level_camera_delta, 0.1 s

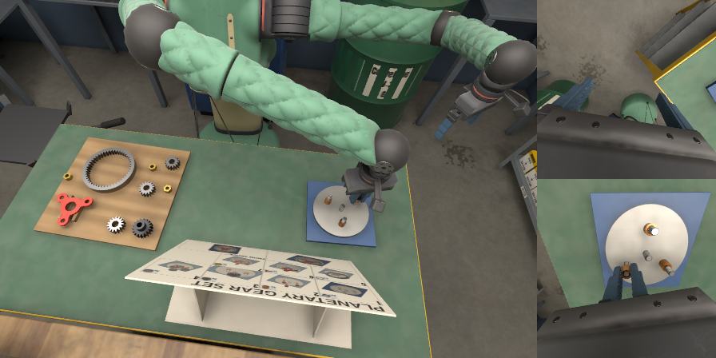R 243 687 345, 0 100 0, -99 0 -14, 16. L 521 617 531, 0 100 0, -88 0 -47, 110. Camera 746, 1 86 50, 100 -2 0

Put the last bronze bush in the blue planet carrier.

R500517500500500500484
